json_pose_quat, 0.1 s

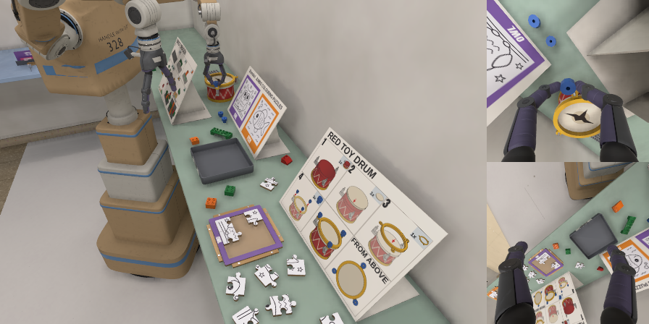R 338 -286 338, 0 0 -100, 21 98 0, 126, tips 0 -74 146, 0 74 147. L 363 257 143, 0 0 -100, -99 12 0, 19, tips 0 19 146, 0 -17 146. Base. Camera 729 -1078 765, -14 77 -63, 99 16 -2
{"right": {"position": [0.338, -0.286, 0.338], "rotation": [0.001, 0.104, 0.995, -0.001], "gripper": 0.126, "thumb": [0.000, -0.074, 0.146], "index": [0.000, 0.074, 0.147]}, "left": {"position": [0.363, 0.257, 0.143], "rotation": [0.000, -0.662, 0.749, 0.002], "gripper": 0.019, "thumb": [0.000, 0.019, 0.146], "index": [0.000, -0.017, 0.146]}, "base": [0.000, 0.000, 0.000]}

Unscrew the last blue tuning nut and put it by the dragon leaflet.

{"right": {"position": [0.338, -0.287, 0.338]}, "left": {"position": [0.367, 0.236, 0.100], "rotation": [-0.001, -0.642, 0.767, 0.001], "gripper": 0.004, "thumb": [0.000, 0.007, 0.141], "index": [0.000, 0.002, 0.138]}}
